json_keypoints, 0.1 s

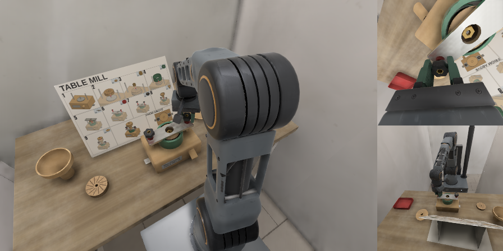R 413 -104 163, 0 0 -100, 57 82 0, 31. Base. Camera 7 127 662, 56 -33 -76, -51 -86 0
{"arm": {"points": [413.2, -103.1, 282.8, 398.3, -124.7, 162.9, 427.6, -82.4, 162.7]}, "base": [0.0, 0.0, 0.000]}

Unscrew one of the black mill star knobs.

{"arm": {"points": [412.3, -102.6, 282.7, 393.4, -129.9, 162.8, 430.7, -76.2, 162.6]}}
